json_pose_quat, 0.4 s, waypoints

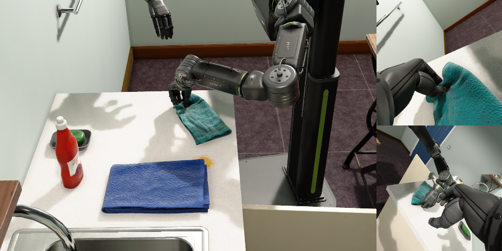R 463 76 1113, -4 20 -98, -20 96 21, 41, tips 13 13 105, 18 66 105, 3 66 105, -11 66 102, -23 67 92. L 431 220 925, -2 5 -100, -29 96 5, 3, tips 11 -27 105, 14 -43 105, 3 -43 106, -11 -39 102, -23 -40 92. Camera 606 1724 1990, -10 -79 -61, -99 15 -4
{"right": {"position": [0.463, 0.076, 1.113], "rotation": [0.010, 0.101, -0.989, -0.103], "gripper": 0.041, "thumb": [0.013, 0.013, 0.105], "index": [0.018, 0.066, 0.105], "middle": [0.003, 0.066, 0.105], "ring": [-0.011, 0.066, 0.102], "little": [-0.023, 0.067, 0.092]}, "left": {"position": [0.431, 0.220, 0.925], "rotation": [0.006, 0.145, -0.989, -0.027], "gripper": 0.003, "thumb": [0.011, -0.027, 0.105], "index": [0.014, -0.043, 0.105], "middle": [0.003, -0.043, 0.106], "ring": [-0.011, -0.039, 0.102], "little": [-0.023, -0.040, 0.092]}}

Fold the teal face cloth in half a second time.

{"right": {"index": [0.018, 0.065, 0.105]}, "left": {"position": [0.432, 0.220, 0.921], "rotation": [0.007, 0.146, -0.989, -0.026], "gripper": 0.000, "thumb": [0.014, -0.050, 0.097], "index": [0.016, -0.031, 0.101], "middle": [0.004, -0.036, 0.102], "ring": [-0.011, -0.038, 0.102], "little": [-0.023, -0.041, 0.092]}}
